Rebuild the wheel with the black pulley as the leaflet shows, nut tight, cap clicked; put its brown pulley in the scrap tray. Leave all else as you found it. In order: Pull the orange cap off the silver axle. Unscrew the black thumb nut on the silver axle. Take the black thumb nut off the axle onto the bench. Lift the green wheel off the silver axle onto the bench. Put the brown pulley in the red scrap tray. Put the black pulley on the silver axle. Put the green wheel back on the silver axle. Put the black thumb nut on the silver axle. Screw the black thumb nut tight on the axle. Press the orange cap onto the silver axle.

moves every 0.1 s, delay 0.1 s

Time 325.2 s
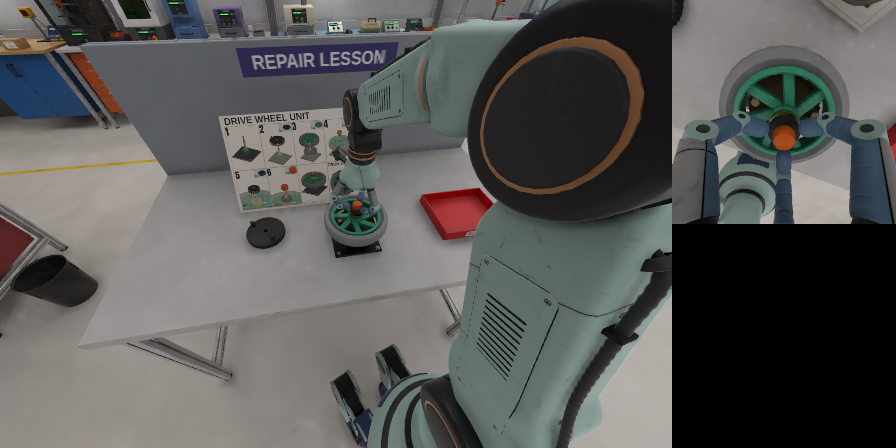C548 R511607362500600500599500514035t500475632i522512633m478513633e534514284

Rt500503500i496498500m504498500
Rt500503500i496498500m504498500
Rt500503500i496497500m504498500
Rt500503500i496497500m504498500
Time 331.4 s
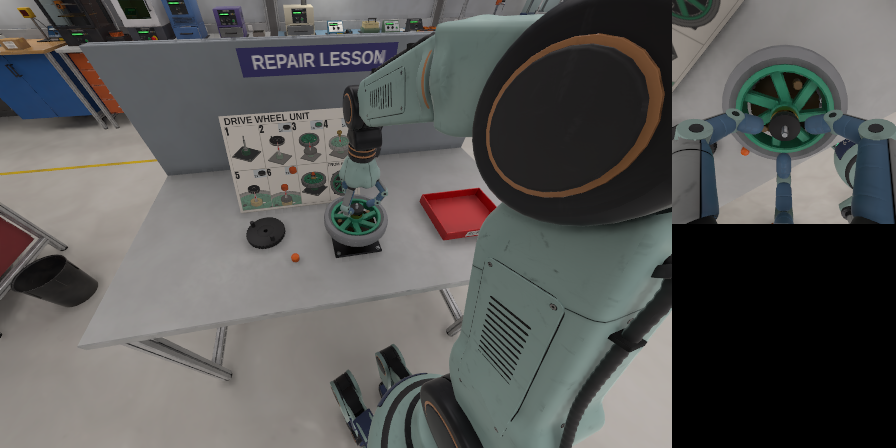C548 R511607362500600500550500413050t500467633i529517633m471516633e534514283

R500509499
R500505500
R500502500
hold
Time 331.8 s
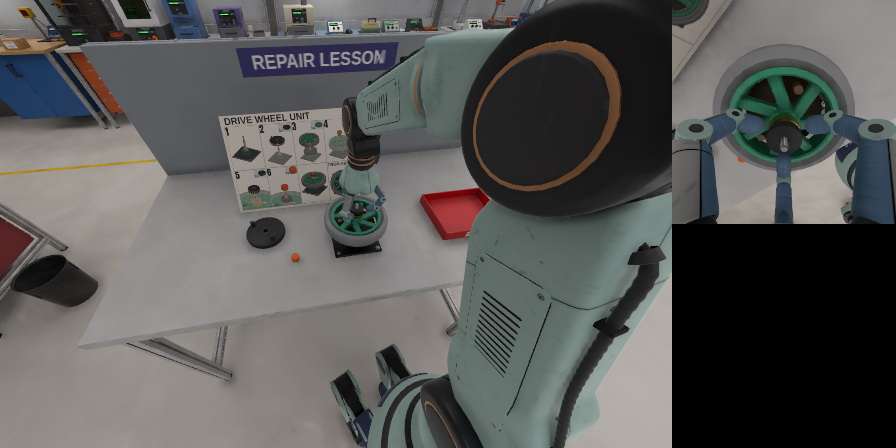C548 R511611362500600500550500413050t500467633i529517633m471516633e533515285

hold
Rt500505499i495497499m505498499
hold
hold
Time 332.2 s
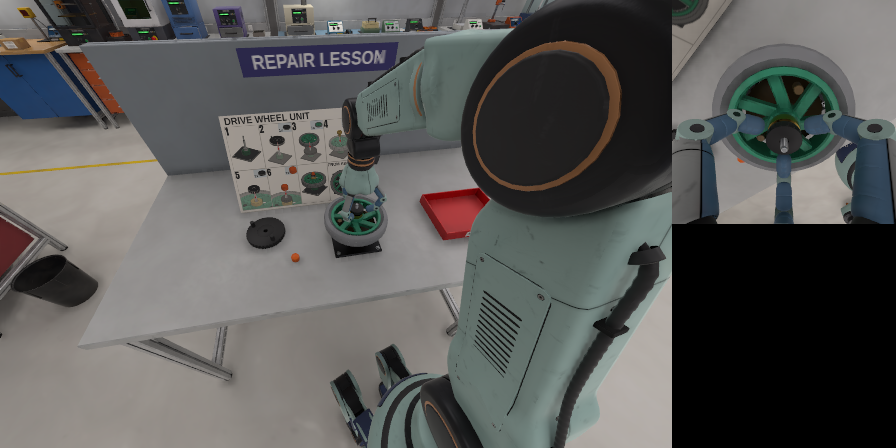C548 R511611362500600500550500413045t500470633i527516633m473515633e533515285

Rt500501500i496497500m505497500
Ri496497500
Rt500507500i496497500m504497500
Rt500506500i499500500m500499500
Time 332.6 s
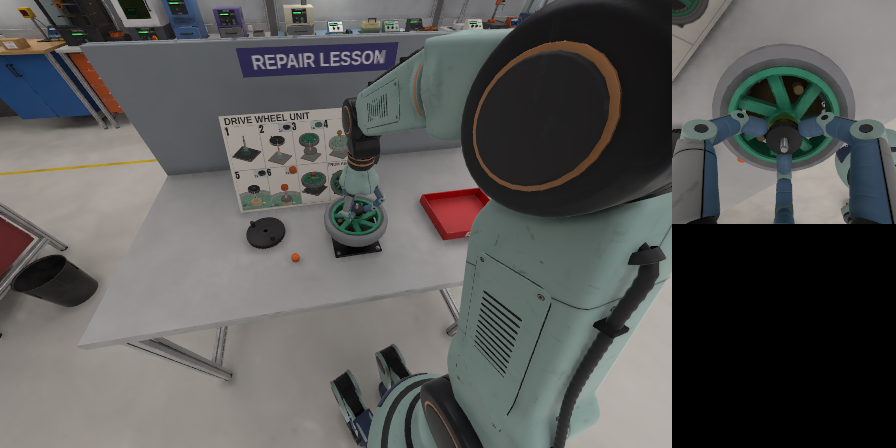C548 R511611362500600500550500413036t500472633i522512633m478513633e533515285

hold
Rt500502498i493496496m507496496
Rt500509493i483490488m518490488
Rt500516489i475485480m526485480
Rt500518488i474485478m526485478
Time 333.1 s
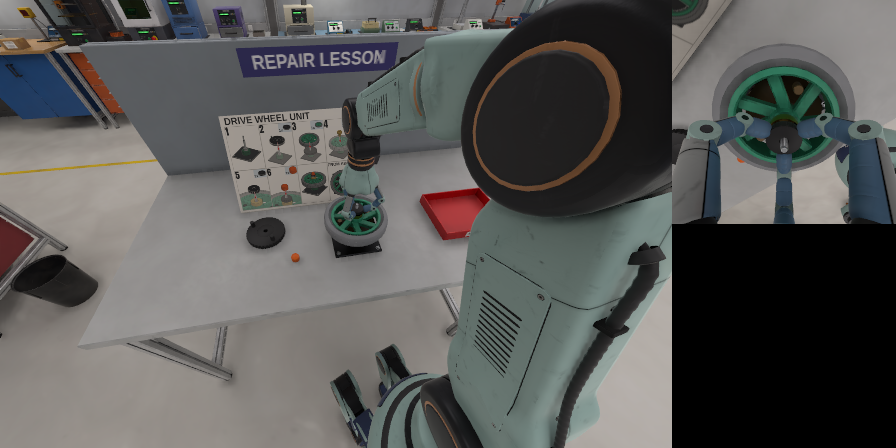C548 R511611362500600500550500413031t500477632i520512632m480512632e533515285

R500499501500496500500i475485479m525485479
R500499501500475500500i475486480m524485480
R500499501500453500500i476485480
R499498501500443501500m526488480
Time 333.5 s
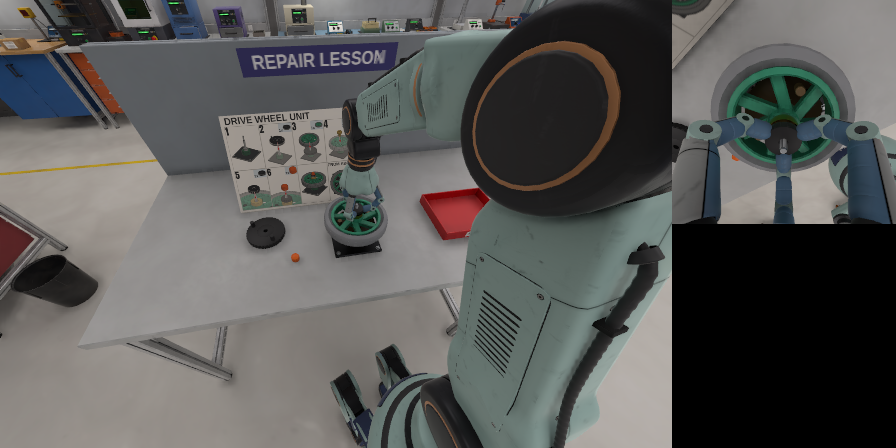C548 R511611362500600500563500422029t500477631i517514631m479510631e533515285

R498498500500441500500i481481481m528490479
R499499500500440500500
R499499500500441500500
R499499500500441500500
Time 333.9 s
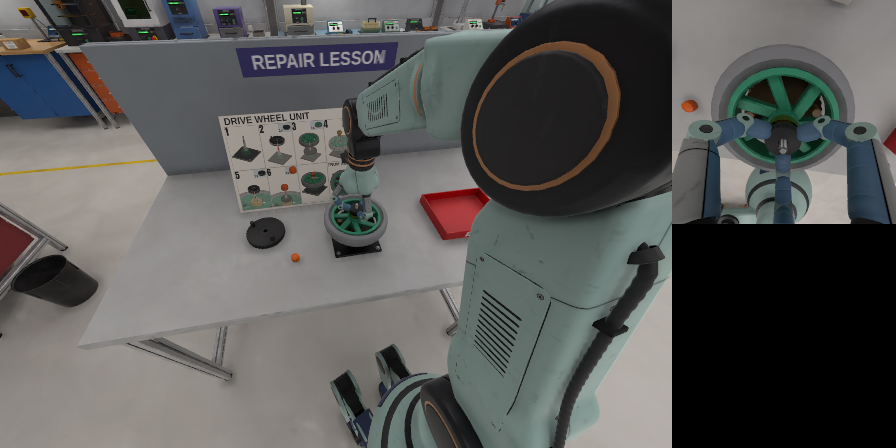C548 R511611362500600500600500498029t500477631i517513631m480511632e533515285

R499499500500440500500
R499499500500441500500
R500499500500442500500
R500499500499442500500
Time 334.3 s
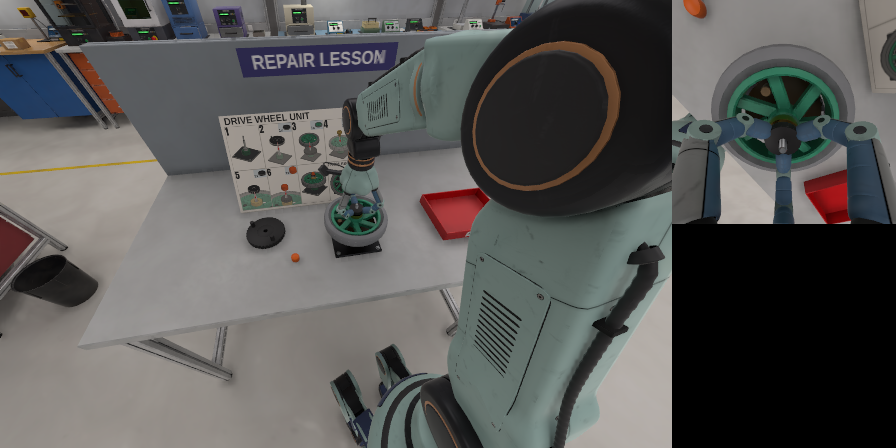C548 R511611362500600500564500577029t500477631i518512631m480511632e533515285

R500499499499442500500t500518488i479482481
R500499499500441500500
R500499499500441500500
R500499500500442500500
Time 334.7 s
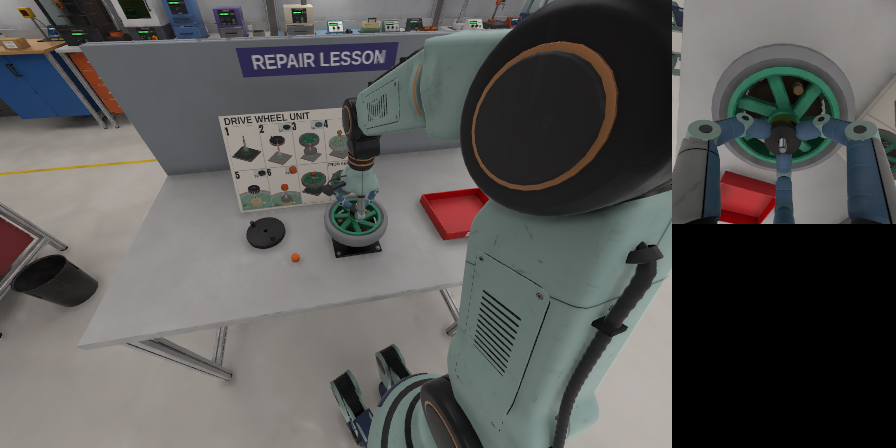C548 R511611362500600500480500598029t500477632i519511631m481511631e533515285

R500499500500442500500
R500499499500441500500
R501499499500441500500
R501499500500442500500
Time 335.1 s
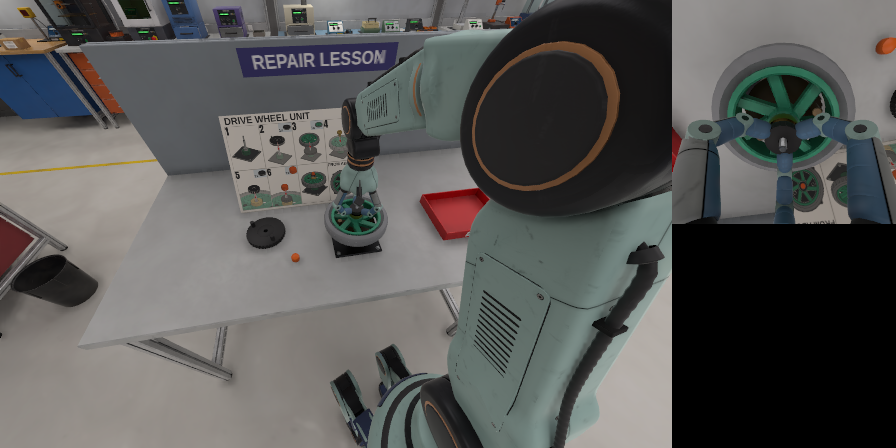C548 R511611362500600500411500546029t500477632i519511632m482512631e533515285

R501499500500441500500i477484480m524486480
R501499500500441500500
R501499500500441500500
R501499500500442500500
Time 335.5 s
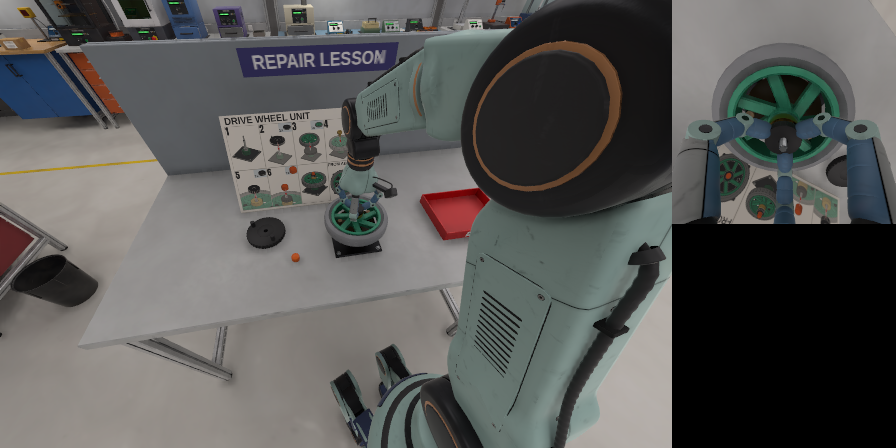C548 R511611362500600500409500459029t500477632i520511632m482512631e533515285

R501499501500442501500
R501499501499442501500
R501499501500445500500
R501499501500466500500
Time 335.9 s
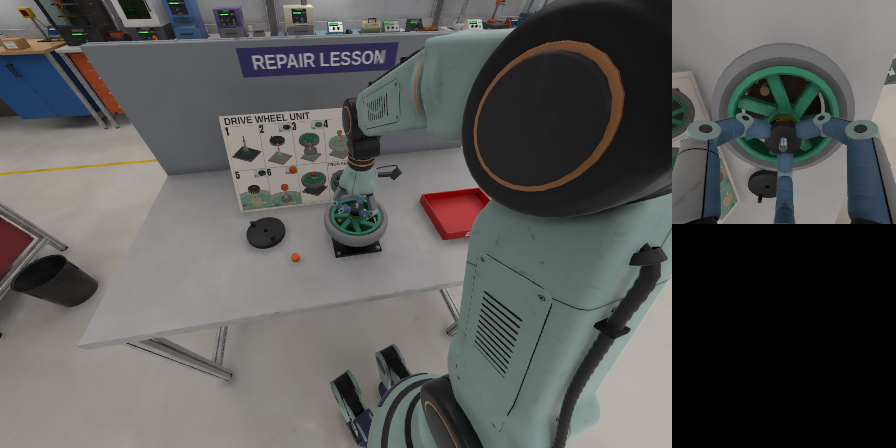C548 R511611362500600500473500404029t500477632i519511632m482512631e533515285

R500499502500489500500
R500499502t500518487m523485481
hold
Rt500514491i481487486m518488487
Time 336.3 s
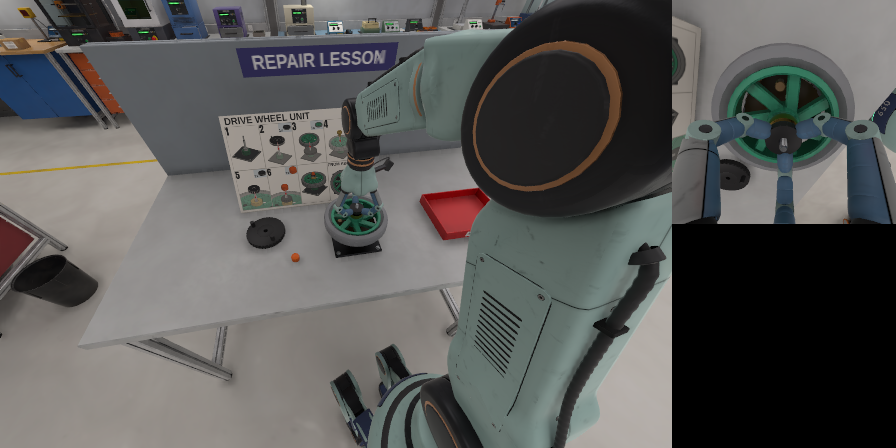C548 R511611362500600500504500400029t500477631i519511632m482512631e533515285

R500499502500502500500t500505497i493495496m507496496
Rt500499500i500500501m500501500
R500499501500503500500t500497500i502501500m498501500
R500500501500507500500t500495500i503502499m497502499
